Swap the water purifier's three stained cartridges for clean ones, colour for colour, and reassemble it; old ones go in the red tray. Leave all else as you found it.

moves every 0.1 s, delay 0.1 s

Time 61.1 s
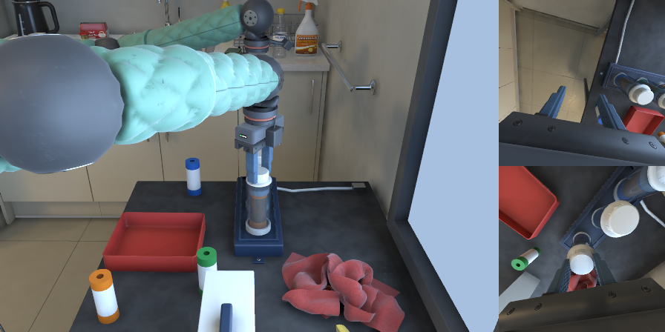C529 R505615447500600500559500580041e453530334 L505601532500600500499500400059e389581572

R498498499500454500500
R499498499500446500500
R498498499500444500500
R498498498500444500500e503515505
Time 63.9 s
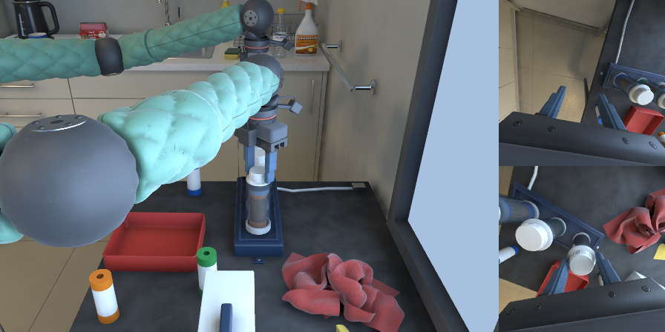C529 R505614447500600500562500421050e456546330 L505601532500600500499500400059e389580572

R499499499500554500500
R499498499501554500500e501500509
R499498499501555500500
R499498499500556499500
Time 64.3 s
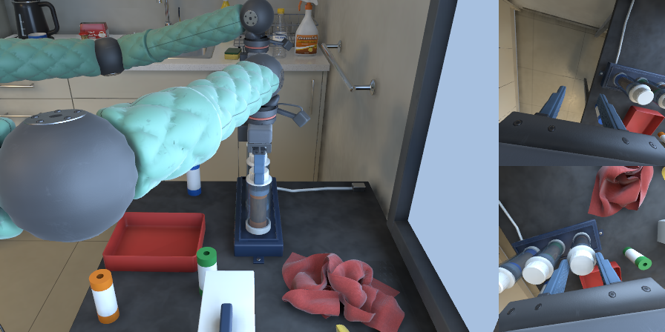C529 R505615447500600500485500401050e455545330 L505601533500600500499500400059e389580572

R499498499500555500500
R499498499500555500500
R499499498500555500500e501499510
R498499499500555500500
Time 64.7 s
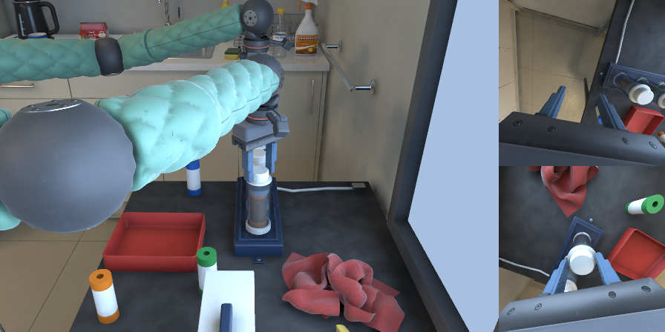C529 R505614447500600500416500445050e455543331 L505600533500600500499500400059e389581572

R499498499501554499500
R499498499501555499500 L499498499
R499498499500556500500e500497510
R499498499500554500500
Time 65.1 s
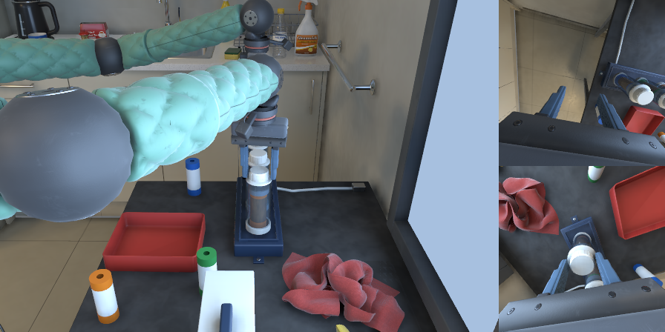C529 R505615447501600500403500526050e455540331 L505601533500600500499500400059e389580572

R499498499500555500500
R499498499500556500500
R499498499500556500500
R499498498501554500500e500496509
